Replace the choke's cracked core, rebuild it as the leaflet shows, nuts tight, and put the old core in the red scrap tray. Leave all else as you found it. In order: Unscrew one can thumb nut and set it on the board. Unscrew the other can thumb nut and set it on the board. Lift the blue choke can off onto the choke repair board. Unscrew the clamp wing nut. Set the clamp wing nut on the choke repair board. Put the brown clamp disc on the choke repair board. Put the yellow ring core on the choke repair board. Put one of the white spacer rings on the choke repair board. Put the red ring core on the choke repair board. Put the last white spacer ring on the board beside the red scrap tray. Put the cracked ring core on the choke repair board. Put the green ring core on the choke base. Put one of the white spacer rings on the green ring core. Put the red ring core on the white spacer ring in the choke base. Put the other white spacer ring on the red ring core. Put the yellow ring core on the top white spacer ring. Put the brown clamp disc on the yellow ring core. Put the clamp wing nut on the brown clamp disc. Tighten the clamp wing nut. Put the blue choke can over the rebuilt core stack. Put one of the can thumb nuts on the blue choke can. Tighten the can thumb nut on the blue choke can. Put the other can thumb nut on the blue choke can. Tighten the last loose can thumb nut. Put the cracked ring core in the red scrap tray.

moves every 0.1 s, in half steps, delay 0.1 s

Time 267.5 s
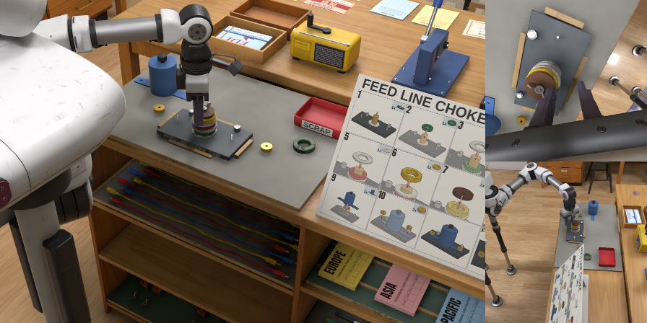C538 R476711554500600500505500400033e388657528

R510502540
R539502531
R562502514
R557500489
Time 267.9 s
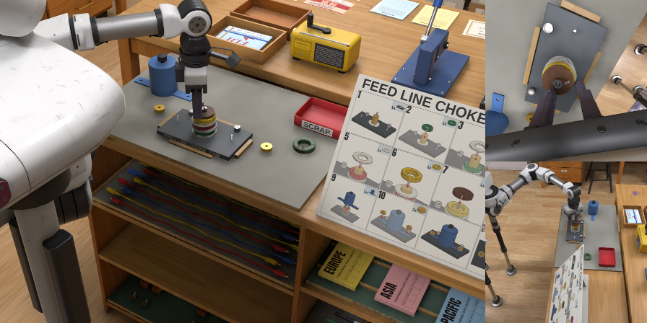C538 R479711561500600499505499400034e396657532

R536500471e522504508
R508498460
R491500458
R461500469
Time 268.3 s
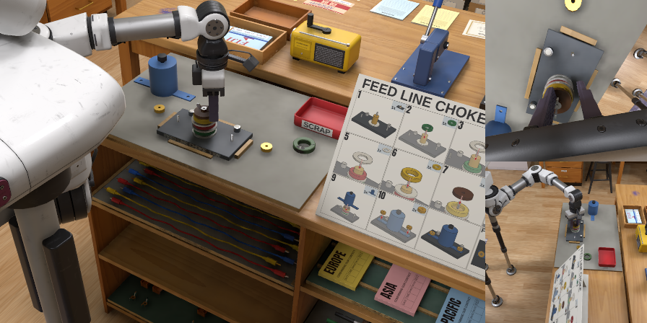C538 R485711556500600500505500400034e397657532

R437500487
R441500513
R465500531
R493500542
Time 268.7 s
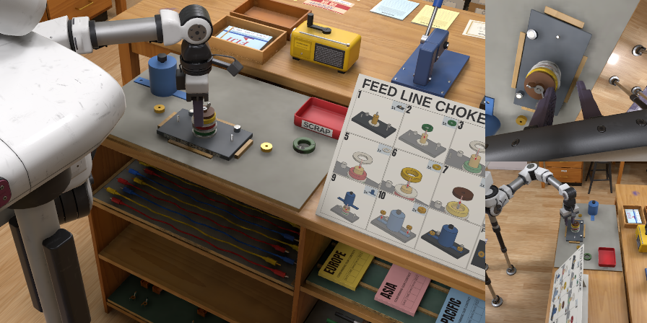C538 R476711554500600500505500400033e388658529

R507502541
R521502531
R532502518500492500500
R528500511501452498500
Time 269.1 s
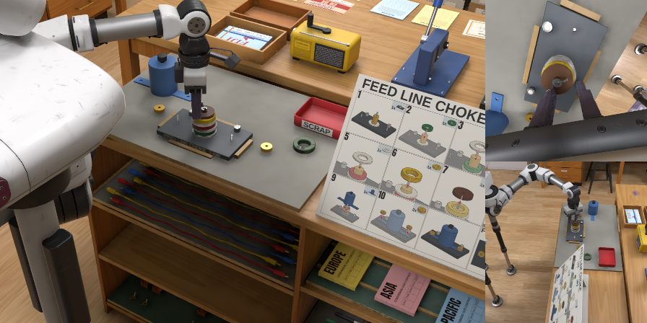C538 R477711561500600499506499400033e393658531

R516500512501414498467
R506500508501430498500
R502500501500470500500
R500500500
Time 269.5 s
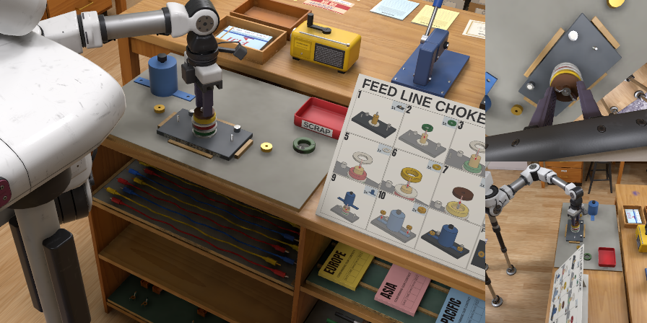C538 R480711563500600500546500411034e395656531

hold
R500500500500500500500
hold
hold
R500500500500550500497
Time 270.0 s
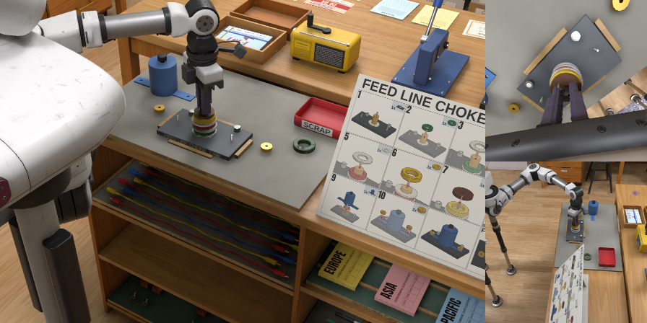C538 R480711562500600500547500412012e395656531

R500500500500598500500
R500500500500624500500
R500500500502626501500
R500500500503626500500
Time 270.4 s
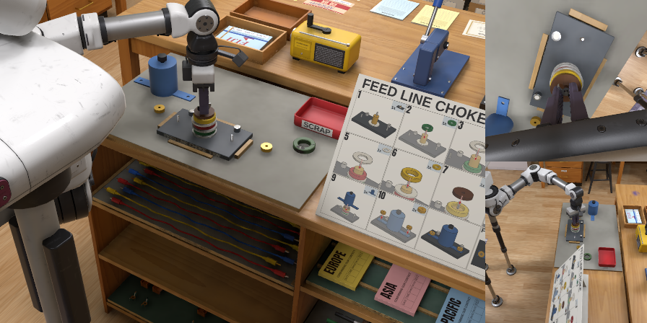C538 R480711562500600500485500401012e395659532

R500500500501626498500
R500500500500626500500
R500500500502628501500
R500500500502628501500
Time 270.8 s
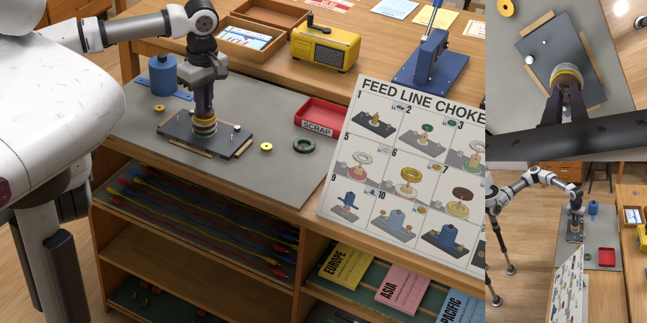C538 R480711562500600500415500448012e395662532

R500500500502628501500e505520504
R500500500500626500500
R500500500500622500500
R500500500500598500500
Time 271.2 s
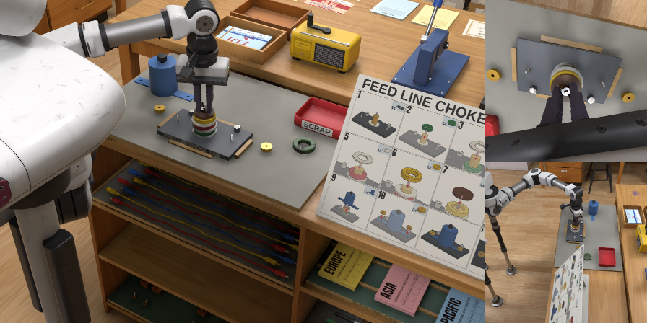C538 R480711562500600500405500532012e395666533

R500500500500568500500
R500500500500536500500
hold
R500500500501508498505
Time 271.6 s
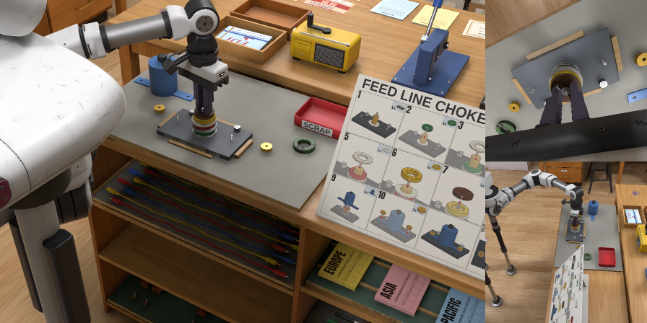C538 R480711563500600500425500566014e395666533

hold
hold
hold
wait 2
R500500500500506500520
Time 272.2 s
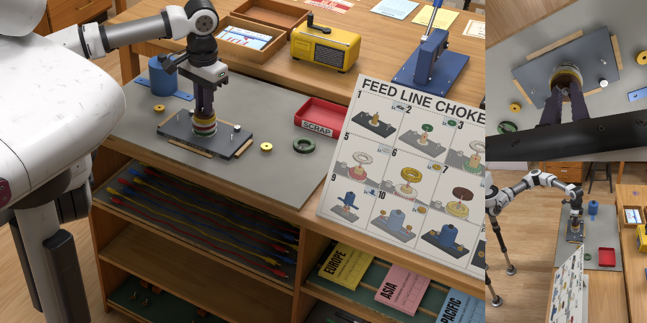C538 R480711563500600500425500566014e395666533

hold
hold
hold
R500486500500496500506
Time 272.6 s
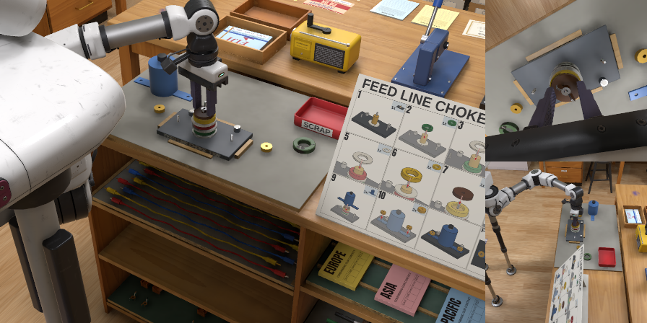C538 R480711563500600500427500568034e395666533

R500460500500488500500
R496440507500462500500
R489436519500428500500e502438491
R481448534500402500500e501430487
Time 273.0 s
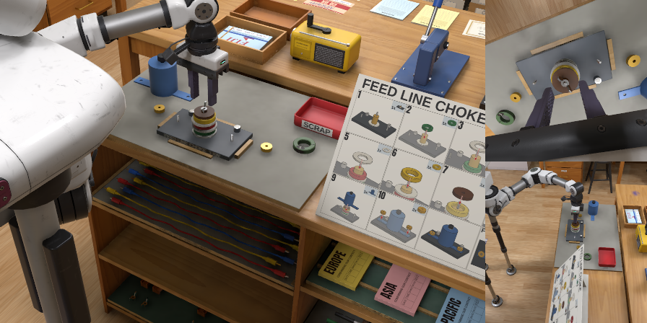C538 R479702564500600500412500547040e396659532

R474460549500394500500e498444487
R469476558500392500500
R466488563500392500500
R466496563500392500500
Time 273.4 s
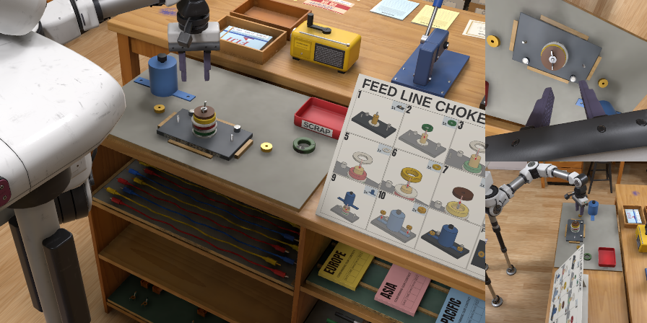C538 R473696575500600500404500473040e396651530

R465498565500392500500
R465500565500392500500
R466500563501394498500
R466500563501394498500
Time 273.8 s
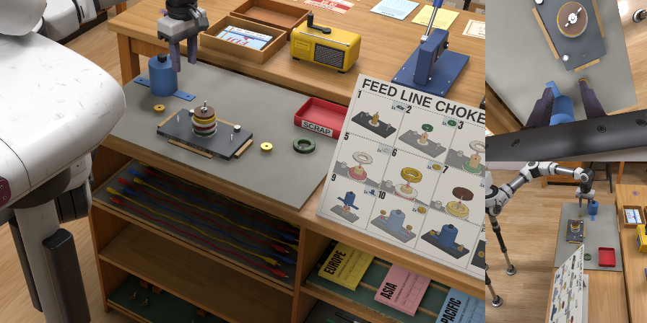C538 R466695588500600500448500415040e397649530

R463500564500394500500
R463500564500392500500
R466502563500392500500
R466504563502392501500
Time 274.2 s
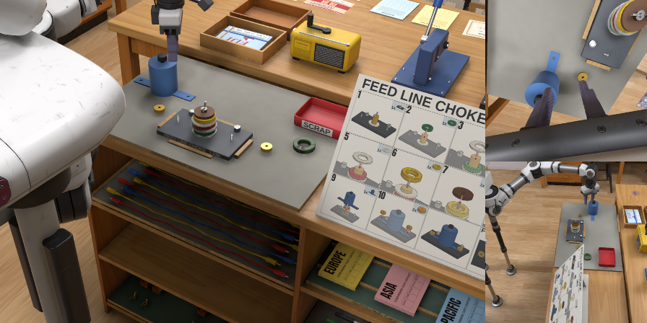C538 R459695601500600499521499402040e402648531

R466506563502394501500
R469512558502400501500
R475520544501412498500
R485520529501438498500
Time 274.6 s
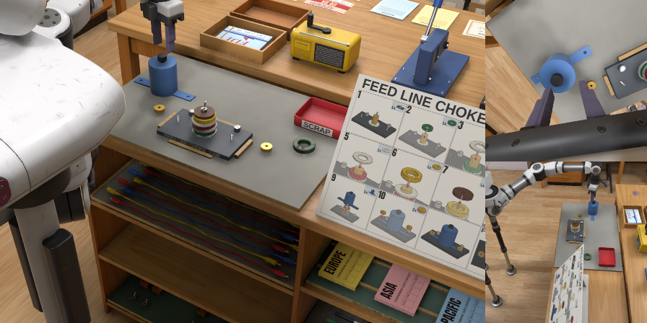C538 R453698612500600499579499438040e409650534

R491512513502470501500
R499502504
hold
hold
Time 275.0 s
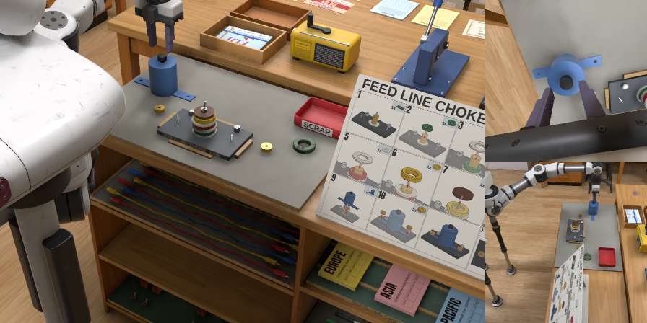C538 R452699614500600500586500450040e410651534

R501520498
R501538498
R501546498
R500536500500500500470
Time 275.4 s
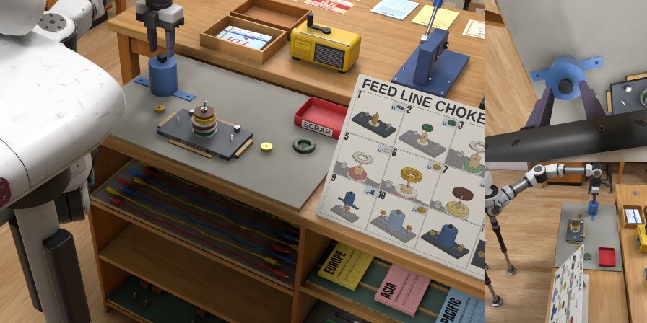C538 R452705614500600500586500449040e409654534

R500522500
hold
R500502500
hold
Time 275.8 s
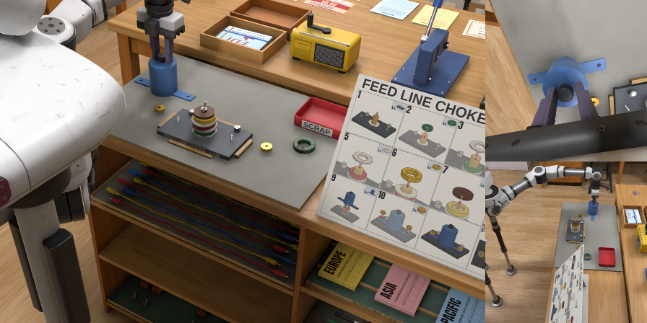C538 R452708614500600500586500449023e408655535

hold
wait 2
R500468500
R500434500
R502398494
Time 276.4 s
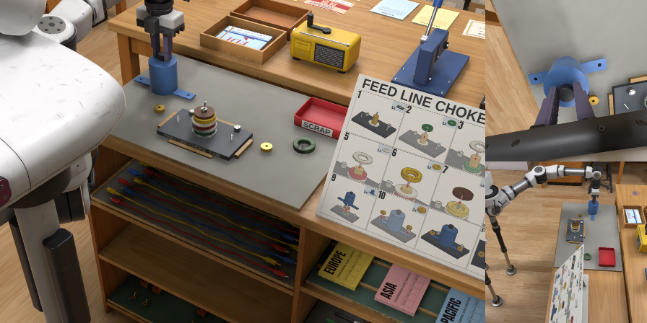C538 R452702614500600500586500449023e409652534

R510390482
R521400463
R533422441
R544452419498500499500
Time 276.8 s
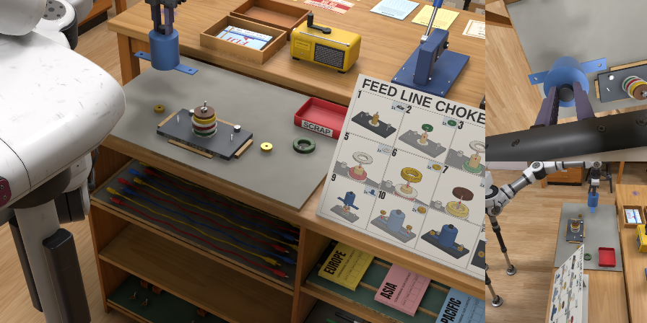C538 R456683607499600501586501449023e409642531

R551476404
R556492395
R558498394
R558500394e474496491
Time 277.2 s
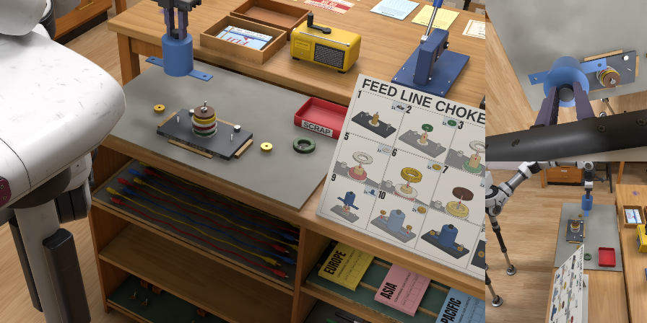C538 R467680587500600500586501449023e401636526

R558500394e480502493
R554502401e490502496
R549506413e496514505
R535516438e498526511
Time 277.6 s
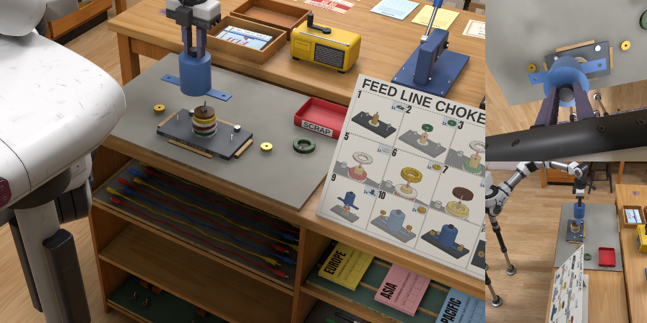C538 R477680567499600500586501449023e398637526

R519524466e498522509
R508518488498500499500
hold
R501500498
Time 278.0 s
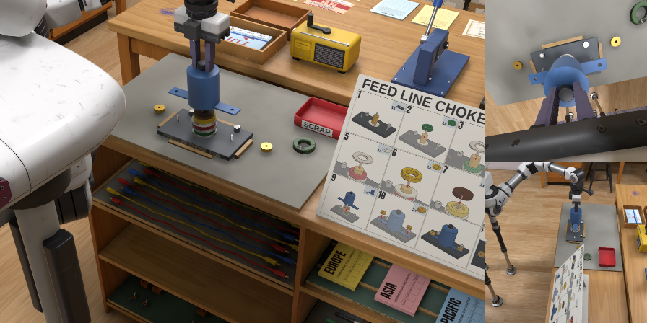C538 R480684563500600500586500449023e398640527

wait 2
R500502500
R497510500
R497526500
R498542499
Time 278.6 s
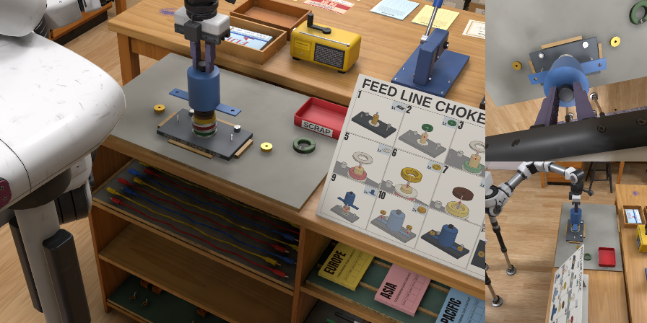C538 R480685563500600500586500449023e397641527

R500552500
R500554500
R500544500
R500534500
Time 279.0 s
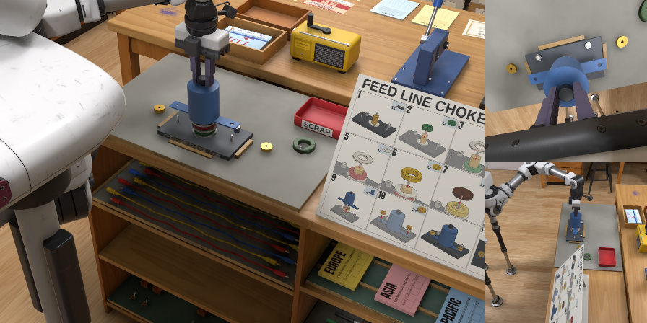C538 R480696563500600500586500449023e396646528

R500524500
R500518500
R500510500
hold
